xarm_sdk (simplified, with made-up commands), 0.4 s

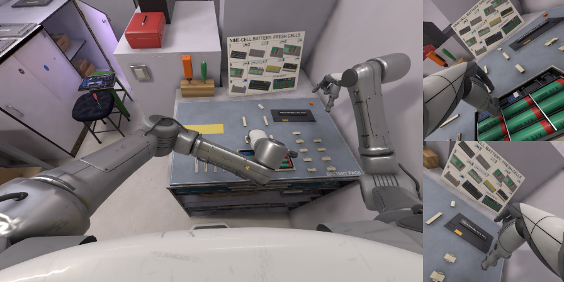R 626 -492 186, 0 0 -100, 100 0 0, 69, tips 9 -7 134, 19 110 135, 6 48 86, -11 43 71. L 485 -216 48, 12 -3 -99, -99 -1 -12, 10, tips 17 -32 122, 18 -70 124, 7 -47 80, -11 -43 71. Base. Camera 126 -7 660, 55 -2 -84, -4 -100 0
right.set_servo_cartesian([625.8, -492.0, 185.5, -179.7, 0.0, 90.2])
right.set_gripper_position(569)
right.move_thumb(9.2, -6.7, 134.0)
right.move_index(19.3, 110.0, 135.3)
right.move_middle(6.2, 48.0, 85.9)
right.move_ring(-10.7, 43.3, 71.3)
left.set_servo_cartesian([485.3, -216.5, 47.6, -173.0, -1.8, -89.4])
left.set_gripper_position(81)
left.move_thumb(16.7, -32.2, 121.9)
left.move_index(17.9, -69.5, 123.8)
left.move_middle(7.0, -47.0, 79.8)
left.move_ring(-10.7, -43.2, 71.3)
base.move(0.0, 0.0, 0.0)

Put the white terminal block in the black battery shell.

right.set_servo_cartesian([628.3, -488.4, 182.7, -179.7, -0.1, 90.7])
right.set_gripper_position(554)
right.move_thumb(9.8, -4.6, 134.1)
right.move_index(15.9, 107.1, 135.3)
right.move_middle(7.1, 47.0, 79.9)
right.move_ring(-10.7, 43.3, 71.1)
left.set_servo_cartesian([485.6, -214.7, 55.4, -173.1, -1.7, -90.4])
left.set_gripper_position(83)
left.move_thumb(16.3, -32.2, 121.9)
left.move_index(17.8, -69.8, 124.1)
left.move_middle(6.9, -47.1, 80.1)
left.move_ring(-10.7, -43.1, 71.7)
